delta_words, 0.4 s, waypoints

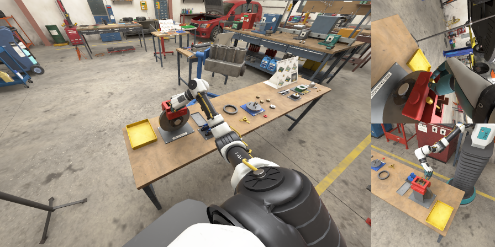R -62 485 592, -28 86 42, -88 -6 -48, 0, tips 14 37 124, 16 58 125, 6 45 63, -10 42 56, -22 42 51. Base. Head -35 44. Camera 748, 0 71 70, 100 0 0

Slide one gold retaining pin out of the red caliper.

R right 14 up 1 near 26 tipaway 0t507540477i508464478m500500500r500500500l500500500 B500500500
